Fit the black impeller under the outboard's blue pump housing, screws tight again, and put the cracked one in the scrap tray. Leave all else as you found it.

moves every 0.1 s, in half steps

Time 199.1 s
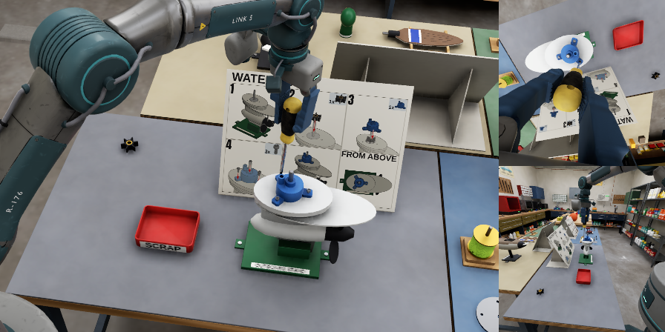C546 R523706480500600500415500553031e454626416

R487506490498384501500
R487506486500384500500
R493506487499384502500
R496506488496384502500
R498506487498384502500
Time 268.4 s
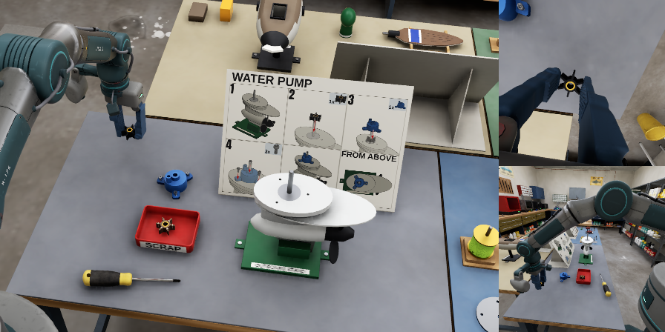C546 R431781544500600499403500525036e417669464

R555436455496510501500
R565422447496512501500
R569416444496514501500
R572416443498514501500
R571416443497514499500
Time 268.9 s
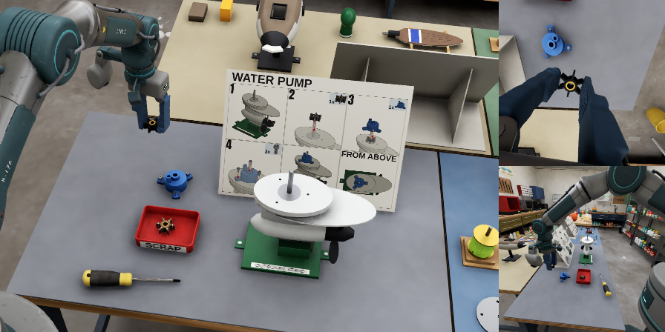C546 R449760530499600497407500537036e425650454

R572416443497514499500
R573418442500516500500
R577424438500516500500
R578428436499516498500
R580432436499518498500
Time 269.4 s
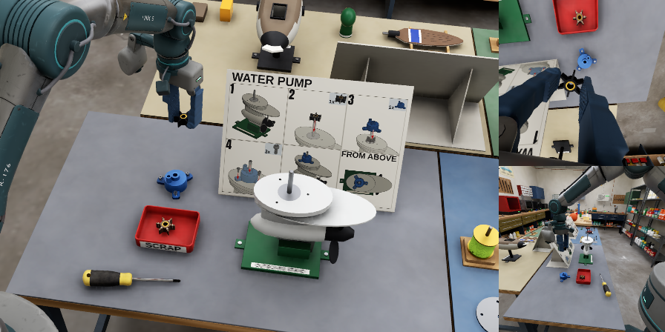C546 R470740514499600498413500550036e433634440

R583436435502518499500
R588444433502518499500
R588452430499520498500
R590462430499522498500
R591468428499522498500
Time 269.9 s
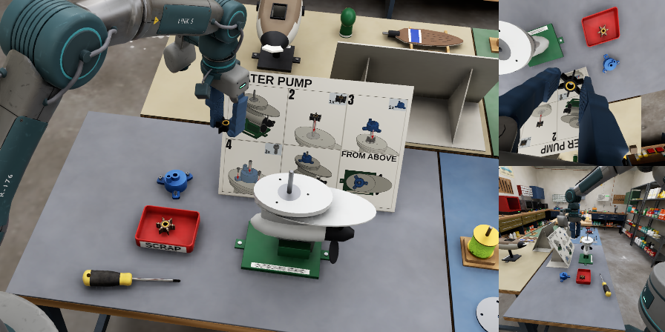C546 R494727496499600499425500566036e442626427

R592476426500520500500
R593482427500520500500
R593486426499522499500
R589486430500520497500
R574490442500516497500
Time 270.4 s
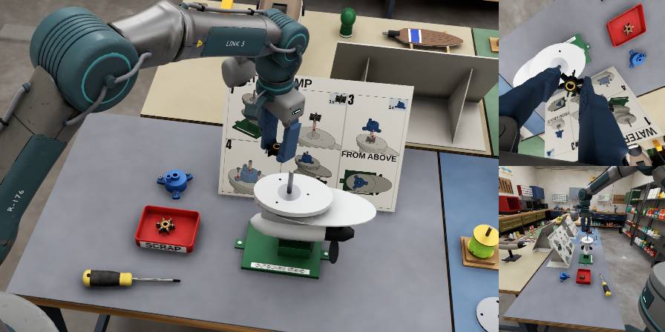C546 R520723477499600500438499579036e453626417

R554498456500512497500
R529512475500508497500
R511522488
R501516496
hold
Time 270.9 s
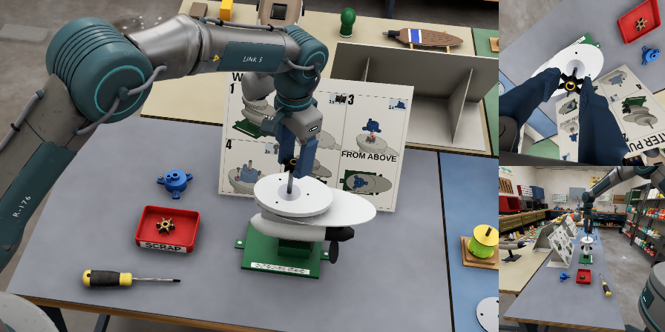C546 R526727472500600500442500582036e458629415

hold
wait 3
R496498499
R494498501
R494496501
R494496501
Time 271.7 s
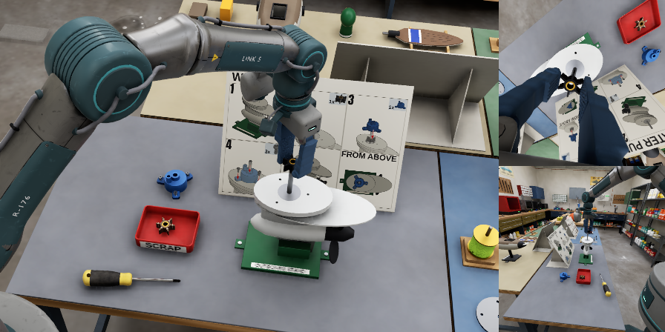C546 R526727472500600500442500582036e458629415

hold
hold
R497506498
R497514498
R497516498
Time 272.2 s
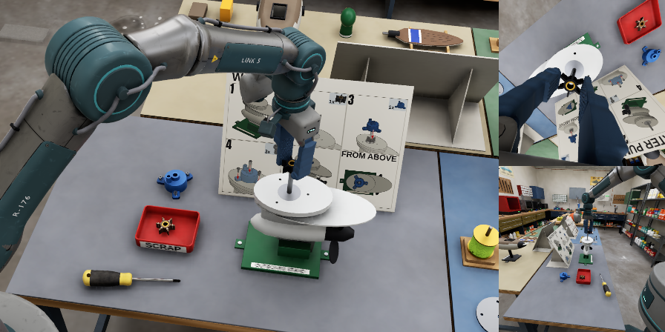C546 R526729472500600500442500582036e458629416

R498512499
R498510499
R497510498
R496506499
hold
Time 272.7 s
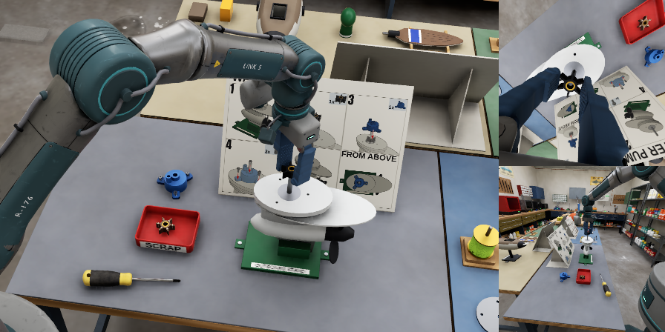C546 R526732472500600500442500582036e459630416

hold
R496504499
R496514499
R497522500
R497524500
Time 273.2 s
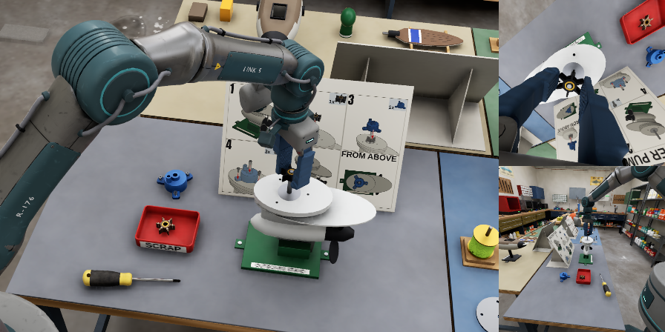C546 R526735472500600500442500582037e459631417

R496528499
R496532499500500500497
R497528500
R496522499
R497518498
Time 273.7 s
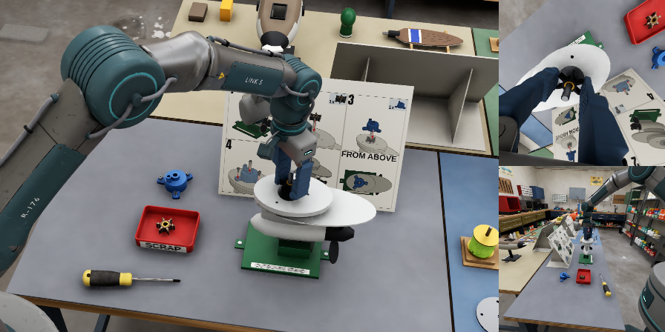C546 R526743472500600499442501582038e461634419

R497516500
R497508500
hold
hold
R496502499500500500514
hold
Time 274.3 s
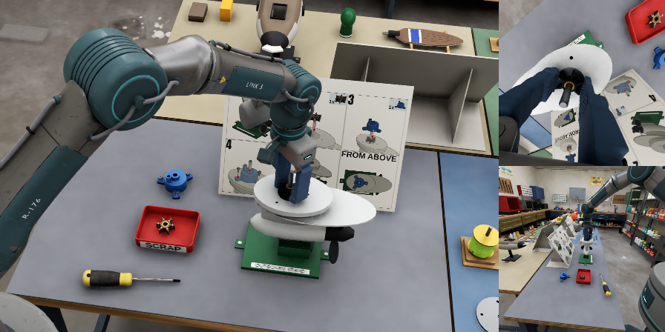C546 R526745472500600500442500582038e462635419

hold
hold
hold
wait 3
R493486503
R492466504
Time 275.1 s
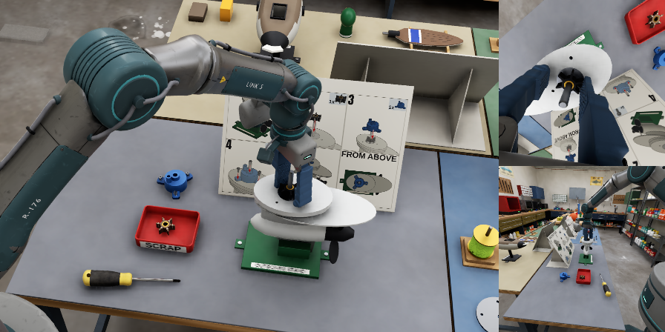C546 R525745473500600500442500582052e461635419

R495438504
R494420501
R487416505499502494500
R474424516495502489500
R445452537492500477500
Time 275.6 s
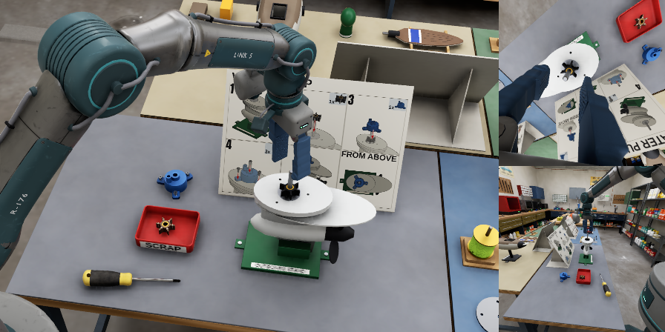C546 R522726475504600499443503582052e454627416

R420480556489500466500
R403496566493498461500
R404504567500494461523
R409522565507492463500
R410540563511492468500
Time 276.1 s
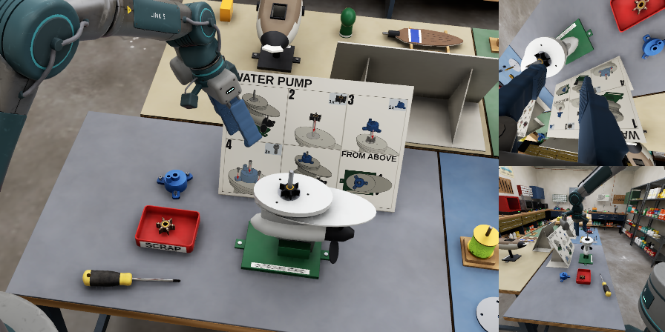C546 R499726492537593496446525580066e433619423

R413556561514490476500
R420568559518488481500
R426580552519488490500
R430586547520488496500
R434590545520488502500
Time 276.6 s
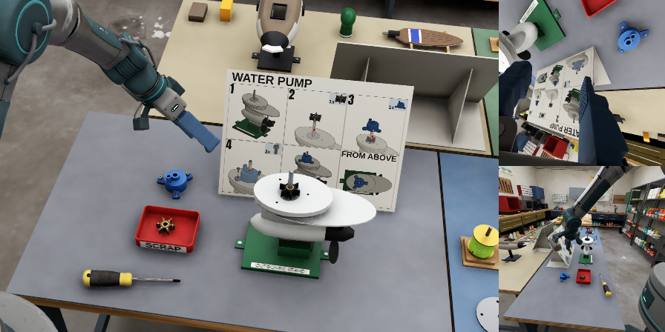C546 R478746507551585514442522578075e423624434

R433592544520490508500
R437588542520492514500
R446578536519492515500
R458560527515494514500
R471540517509496511500
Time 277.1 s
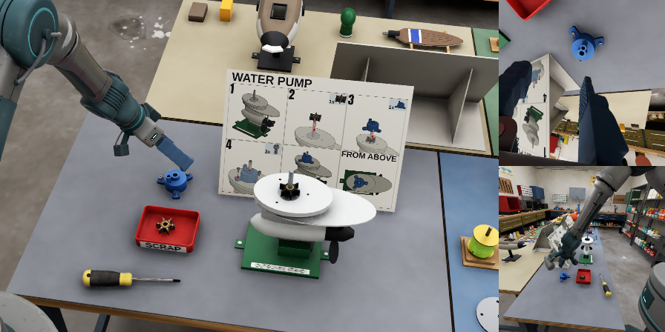C546 R462768518541586531435504576075e421635445

R486520506
hold
R503498497501500501500
hold
R501500499
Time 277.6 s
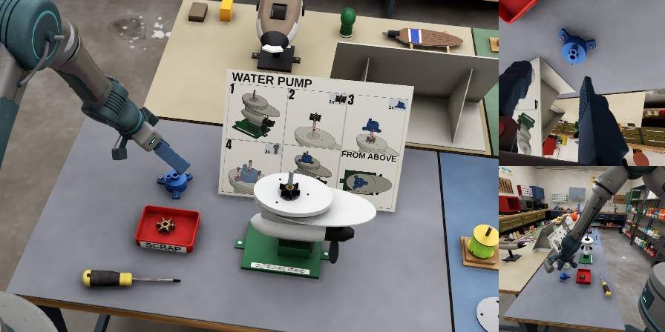C546 R460771520538586533434500575075e422637446

R504518501
R506538505
R509552508
R509558508
R507554507
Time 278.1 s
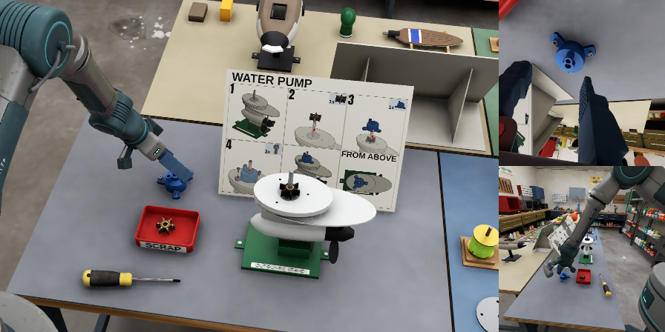C546 R462782522538587533434500575075e424646452

R504546501
R504534496
R507524493
R505510494
hold
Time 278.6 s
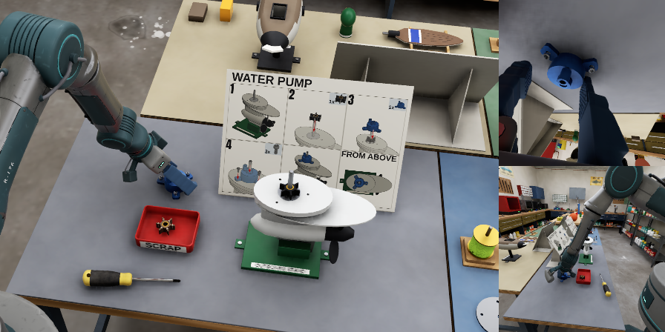C546 R463791522538586533434500575075e426653455

hold
R500498497500500500460
R500498497500500500460
R500498497500500500460
hold
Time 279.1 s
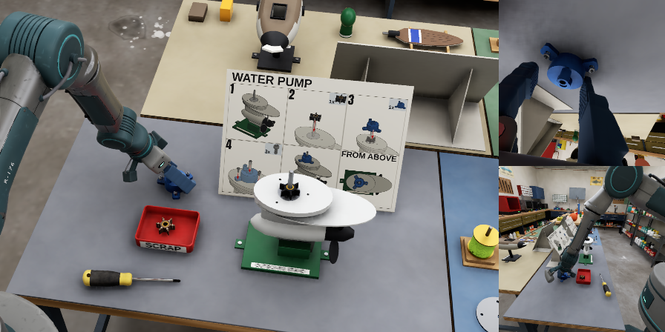C546 R463791522538587533434500575056e426653455

R500498497500500500460
R500498497500500500490
R500498497501500501490
R500498494501500501490
R500498494500500500500
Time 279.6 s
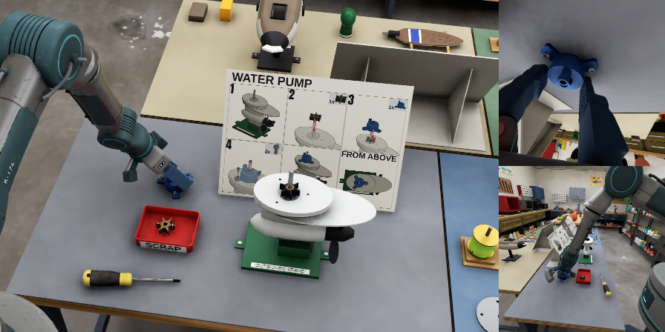C546 R463791522538587533434500575054e426653455

R500498497
hold
hold
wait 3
R504498496
hold
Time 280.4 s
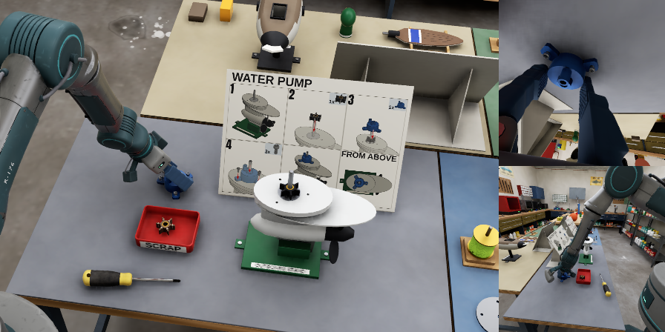C546 R463791522538587533434500575054e426653455

hold
hold
R500478497
R501454496
R504430493501502498500
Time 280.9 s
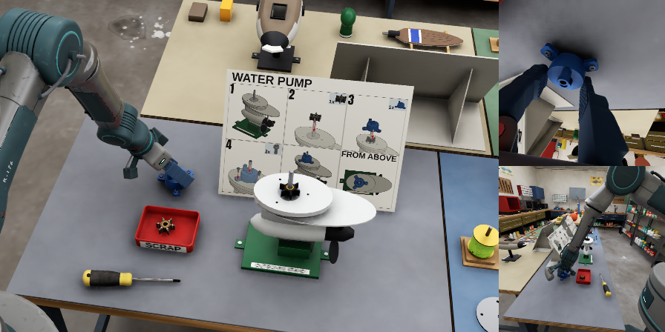C546 R464787522538586533434500575054e426649453

R509418489500504497500
R523406483501508496500
R536400473501512496500
R549394466502518494500
R555392459503520492500
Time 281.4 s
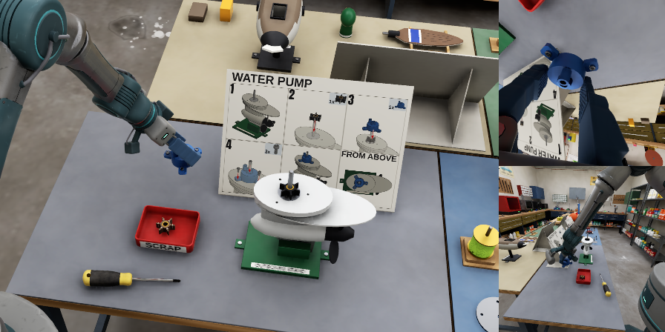C546 R471761517544584531442501581054e425632441

R556390462504520491500
R558390462506522492500
R558392461504524493500
R560394459506524494500
R566398455505526496500
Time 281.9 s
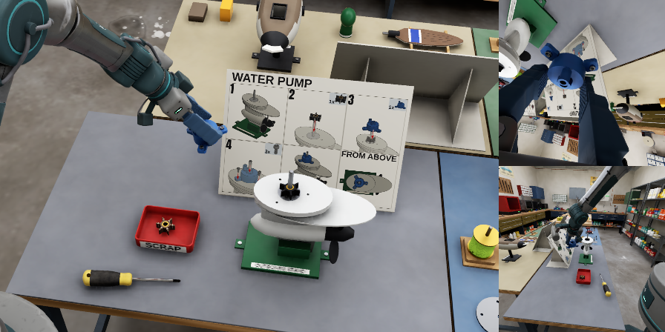C546 R487733506554580525459499591054e424617425

R572404451503528497500
R579416445504530500500
R587432439504532501500
R595460433499532504500
R600486430497532508500
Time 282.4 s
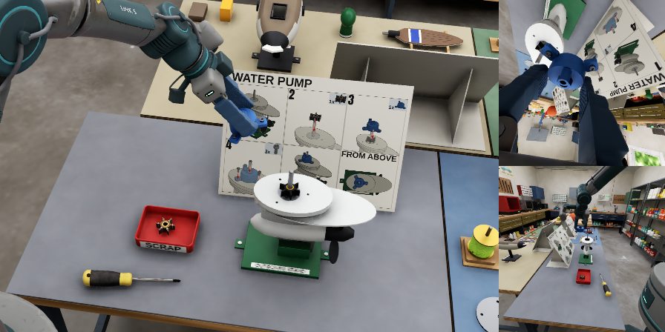C546 R509713491558581511486496599054e429612415

R599510429495532511500
R590524431495530512500
R574528442496524508500
R554524458498518506500
R528526476
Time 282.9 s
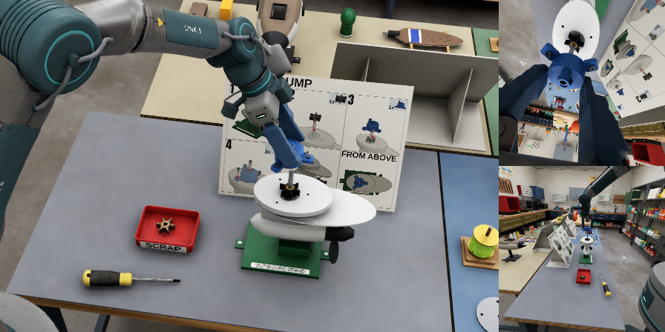C546 R532719476550586495511500599054e443619416

R509528489500504500500
R500516496
R498504498500500500500
hold
hold
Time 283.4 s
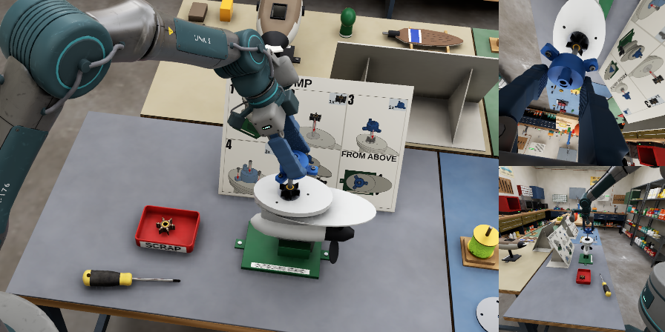C546 R534724474550587494513500599054e445621417

hold
hold
R496494502
R494494503
hold
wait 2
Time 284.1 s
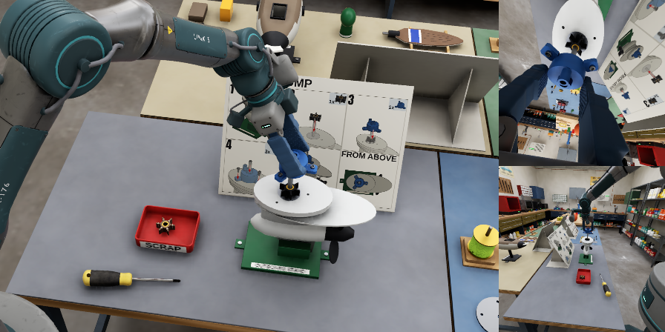C546 R533724475550587494513500599054e445621417

R494506499498500500500
R492516499
R494522501
R496522500
R496522499
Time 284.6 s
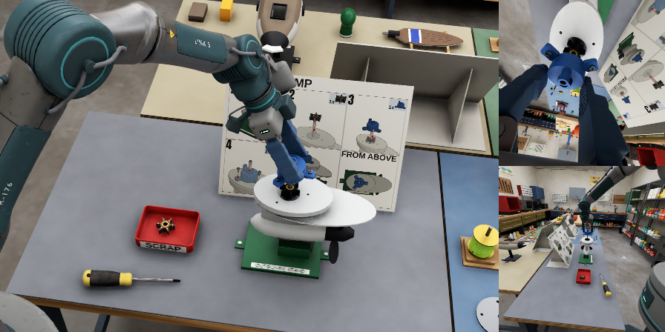C546 R533728475549587493513501599054e446623419

R496522498
R496520498
R496518498
R496510500
hold
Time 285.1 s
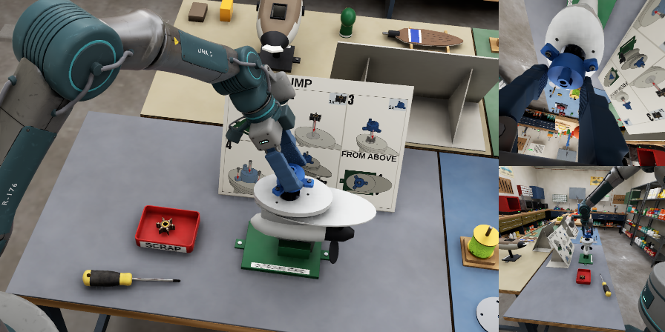C546 R533734475550587493512501599054e448625420

hold
R496506500
R496516500
R496522500
R496518500
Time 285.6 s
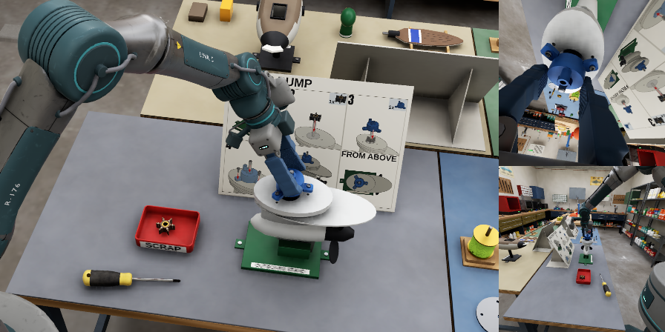C546 R533738475549587493513501599054e449626421

R496514500
R496512500
R496510500
R496508500
hold
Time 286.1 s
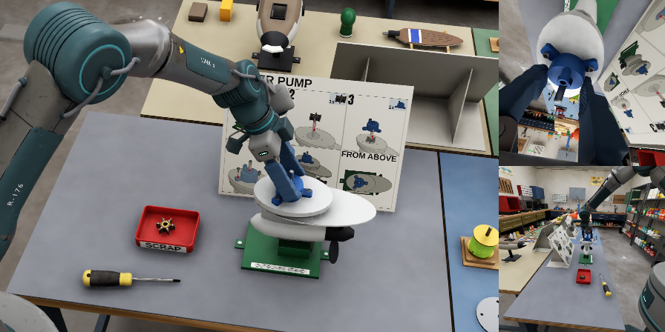C546 R533741475550587493513501599054e450628423

hold
R496500500500500500512
hold
hold
hold
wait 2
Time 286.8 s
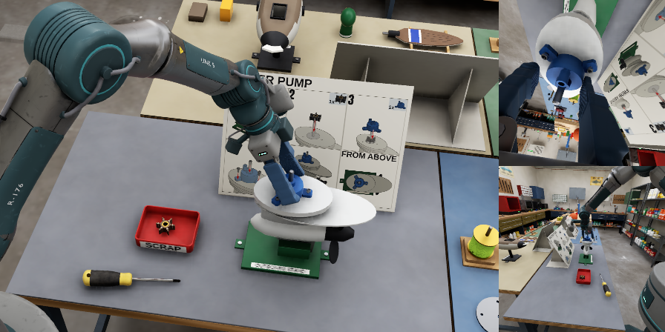C546 R533742475549587493513501599066e450628423

hold
R494480503
R489460507
R483438506
R476428501500498500494
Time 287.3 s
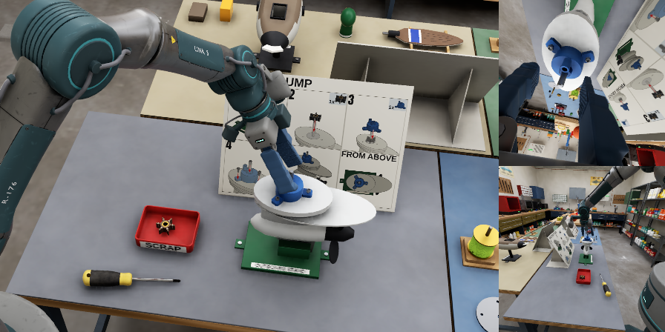C546 R530732476550587494512500599066e447625421

R459436495500498504500
R438460489503498510500
R415502481504496516500
R396538473504496522500
R386556469506496523500
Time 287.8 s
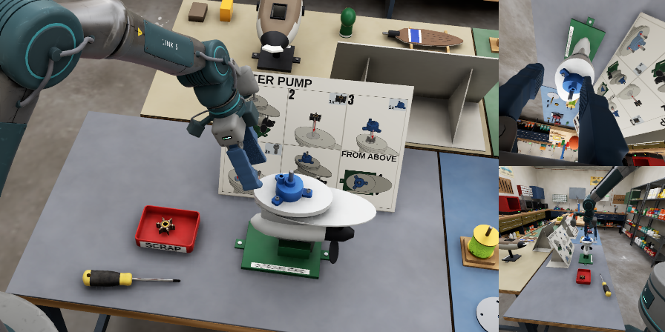C546 R509731472538592498509498600060e438615414

R382560467506496524500
R382558467504498522500
R383558468504498522500
R383560468504498522500
R383558466504498522500
